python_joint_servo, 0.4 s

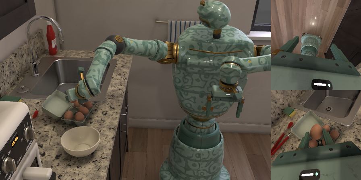R joints -40 128 25 64 143 -143 9, 421 -646 122, -61 -53 -59, -65 76 -2, 43. L joints 125 10 -99 90 145 -103 109, 475 -6 104, 0 0 -100, 0 -100 0, 110. Torso joints 244. Camera 1485 -291 781, -86 -7 -50, -8 100 0
right.servo_j([-0.702, 2.241, 0.440, 1.109, 2.497, -2.503, 0.149])
right.gripper.move(0.043)
left.servo_j([2.181, 0.178, -1.735, 1.570, 2.528, -1.797, 1.905])
left.gripper.move(0.110)
torso.move(0.244)

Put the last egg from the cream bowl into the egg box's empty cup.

right.servo_j([-0.711, 2.252, 0.344, 1.151, 2.479, -2.443, 0.110])
right.gripper.move(0.038)
left.servo_j([2.181, 0.178, -1.735, 1.572, 2.528, -1.797, 1.906])
